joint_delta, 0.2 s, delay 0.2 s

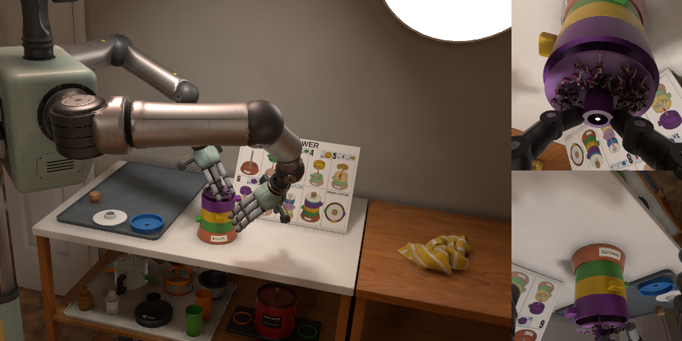R joints 96 30 -125 81 -30 30 -32, 605 -85 168, -4 54 -84, -100 -7 0, 126, tips 0 -75 145, 23 74 147, 0 74 147, -23 74 147. L joints 93 35 -110 105 -56 -21 52, 591 123 184, 38 -12 -92, 25 97 -2, 19, tips 0 20 144, 23 -80 144, 0 -17 146, -23 -80 144. Torso joints 844. Base. Camera -217 -1292 937, 51 76 -39, 84 -53 6

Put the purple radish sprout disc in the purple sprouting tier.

Rt500500500i500500500m500500500r500500500 L492501497497508493494485t500489496i500500500m500516494r500500500 B500500500
